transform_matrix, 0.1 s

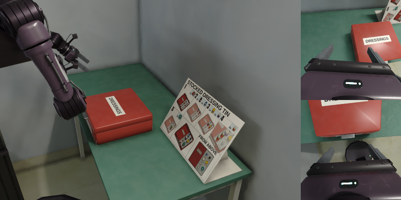R 282 36 205, 30 -9 -95, -27 -96 1, 110. L 464 220 263, 62 -34 -71, -48 -87 0, 110. Base. Camera -151 -1089 868, 54 67 -51, 78 -63 0
right matrix: 0.916 -0.269 0.296 0.282 -0.254 -0.963 -0.089 0.036 0.309 0.006 -0.951 0.205; gripper: 0.110
left matrix: 0.621 -0.484 0.616 0.464 -0.343 -0.875 -0.342 0.220 0.705 0.001 -0.710 0.263; gripper: 0.110
base: 0.000 0.000 0.000

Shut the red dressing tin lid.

done
